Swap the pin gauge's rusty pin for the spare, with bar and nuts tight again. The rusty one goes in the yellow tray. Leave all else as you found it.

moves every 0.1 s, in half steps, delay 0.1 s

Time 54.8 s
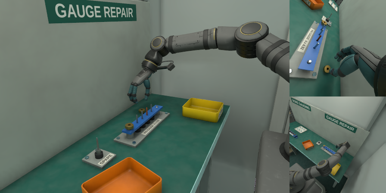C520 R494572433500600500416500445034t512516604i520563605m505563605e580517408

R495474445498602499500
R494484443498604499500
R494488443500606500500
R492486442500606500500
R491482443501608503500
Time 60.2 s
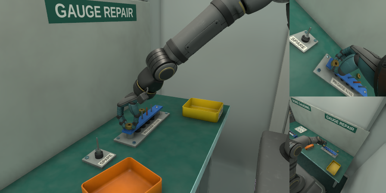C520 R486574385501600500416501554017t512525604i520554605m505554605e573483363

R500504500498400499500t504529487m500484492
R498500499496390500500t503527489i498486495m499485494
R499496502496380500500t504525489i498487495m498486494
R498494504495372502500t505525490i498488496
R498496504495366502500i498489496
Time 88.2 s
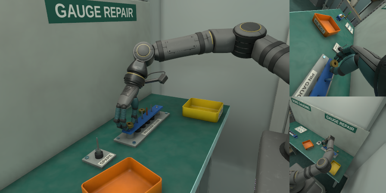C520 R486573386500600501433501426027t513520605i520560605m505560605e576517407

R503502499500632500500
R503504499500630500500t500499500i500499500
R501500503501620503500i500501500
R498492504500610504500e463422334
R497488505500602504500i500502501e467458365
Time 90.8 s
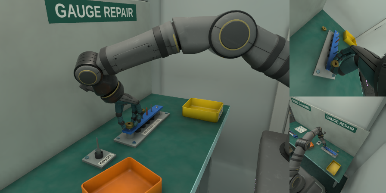C520 R486573386500600500578500563022t513522605i520556606m505556605e543509359

R501498503500382500500t504534484i497481493m499484493
R504496502500370500500t503533484i498481493m499484493
R504496502498368499500
R504496502498368499500t501528488i498486495m501488495
R504498502500370500500t500522492i497490497m501491497
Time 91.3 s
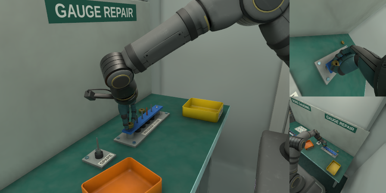C520 R485573386500600500518500598016t515525604i521552605m504554604e557492358

R503498504500370500500t499516495i497494498m501494498
R503498504500374500500t498511497i498496499m501496499
R503500504498380499500t497507498i499497499m501498499
R503500504499390502500t497505499i499498499m501499500
R502502505499398502500t498503499
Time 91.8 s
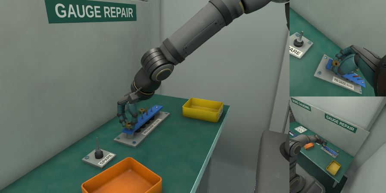C520 R486573385501600500422501563018t514524604i520554606m505556605e572483362

R500502504499402502500t499505499i499496499m500496499e541536634
R500502504498394499500t500510497i499493498m500493497
R497496505497384501500t501516495i499491497m500490496
R498490508495374502500t501520493i499490497m500489496
R498490508494370503500t502523491i498490497m500488496
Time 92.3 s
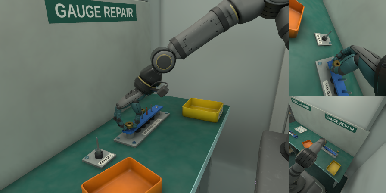C520 R486574385502600502401503487018t513524604i520553605m505556604e581492389

R498492508495368502500i498491497
R496494507495370502500t500521492i498492497m499491496
R497494505496368500500t498517494i499493498m499493497
R496496503496374500500t496513496i499495498m500495498
R497496501496408500500t495509498i499496499m500497499
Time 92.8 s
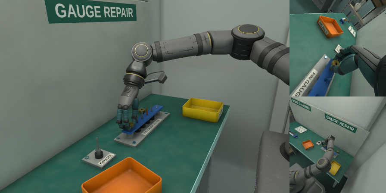C520 R486573386500600501457501410017t516524604i520553605m505555605e573520406

R497496501498452499500t494506498i499496499m500498499
R497496501498484499500t494505498i499497499
Rm500498499
Rt497508498i499496499m500497499
Rm500497499
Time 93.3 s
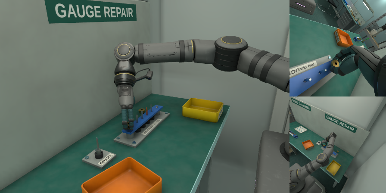C520 R486573386500600500496500400020t512523604i520555605m505556605e561526401

Rt500503500i500498500m500499500
R500498500498508499500t500499500i500501500m500501500
R500498500498544499500t500498500m500502500e540492528
R499498502498586499500t500498500i500502500m500503500
R501498503500616500500t500498500i500502500m500503500
R504498502500628500500t500497500i500503500m500503500
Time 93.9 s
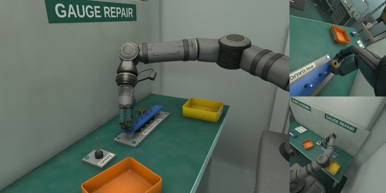C520 R485573386500600501475501403024t512520604i521556606m505557605e567524404

R504500500497632501500t500498500
R503500499497634501500i500503500
R503502499497632501500
R500504500500630500500
R501502503499620502500
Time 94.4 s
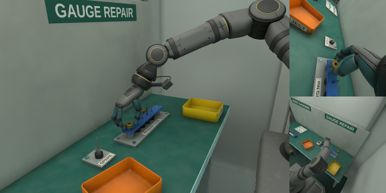C520 R486573386501600501409501458029t512518604i521560606m505560605e583499398

R498492504500610504500e462422331
R499488506500604504500i499499499e466458363
R496488503501608503500e466482397
R496490503502616501500
R495492502504626502500
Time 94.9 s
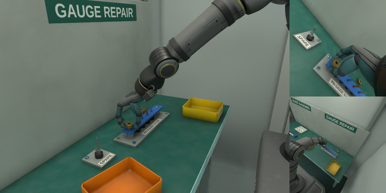C520 R486574386501600499409502542030t512518604i520561605m505560605e574483365

R496496503504630502500
R497500501504632500500
R500502500503634499500
R501502498502634496500
R501502498501632498500
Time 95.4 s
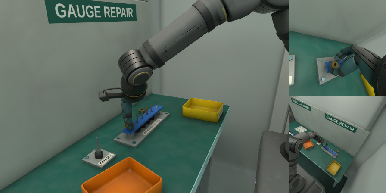C520 R486572386499600499492500600030t512518604i520561605m505560605e561489358

R501502498499630497500
R501502498501622498500
R503500499501586498500
R503500499500544500500
hold
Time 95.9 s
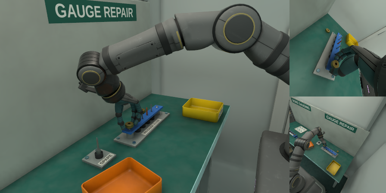C520 R486573386500600500575500566030t512518604i520561605m505560605e544508359

R502498501
hold
Rt500503500i500498500m500498500
R499498502500498500500t500505500i500496500m500496500
Rm500496500
R501500503500496500500t500504500i500496500m500496500
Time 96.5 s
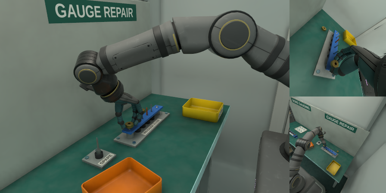C520 R486573386500600500579500561024t512521604i520558605m505558605e543509359

R502500501500490500500t501507498m500497499
R502500501500454500500t502521493i499492498m500491496e525460500
R500498500500412500500t504531486i498487495m499486493
R501498503500382500500t503528487m499487494
R501496503500372500500t502528488i498487496m500486495
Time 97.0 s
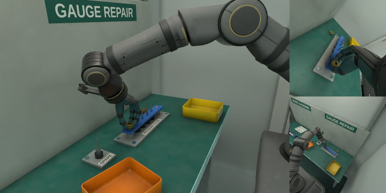C520 R486573386500600500562500578018t513525604i520555605m505556604e547504358

R503496504500370500500t502530486i498485495m500485494
R503496504500368500500t502532484i498485495m500483493
R503496504500368500500t501532485i498486495m500485493
R503496504500370500500t500526489i498490497m501488495
R503496504500374500500t498520493i499493498m501491497
